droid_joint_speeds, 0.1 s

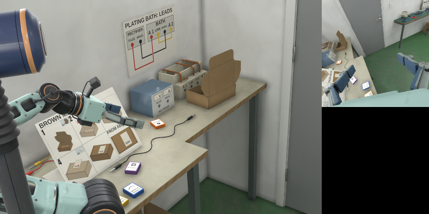R joints -103 65 -116 134 17 38 -138, 401 -80 407, 41 -76 -50, -87 -49 4, 138. Torso joints 438. Base. Camera -768 -142 993, 90 -3 -43, -7 -99 -8

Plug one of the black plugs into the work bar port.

[-0.04, 0.04, -0.02, 0.01, 0.00, 0.03, 0.01, 0.00, 0.000, 0.139, -0.172, 0.04]
